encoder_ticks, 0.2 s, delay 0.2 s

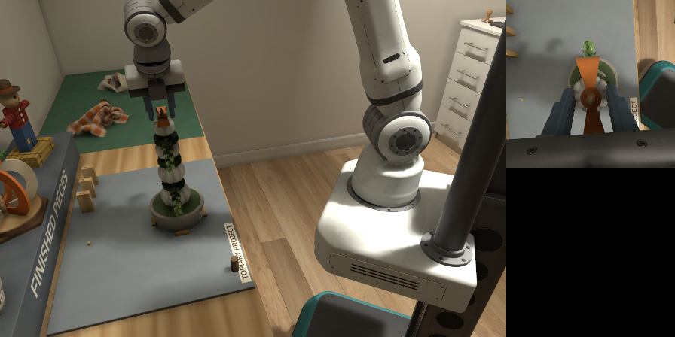R joints -25 15 104 -23 58 -92, 545 146 316, 21 -27 -94, -78 -63 0, 34. Torso joints 489. Base. Camera 41 760 668, 35 -76 -55, -91 -41 -2
1761,2223,3232,1787,2707,1001,34,489,0,0,2048

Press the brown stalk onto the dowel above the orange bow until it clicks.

1723,2195,3220,1812,2757,1009,34,489,0,0,2048
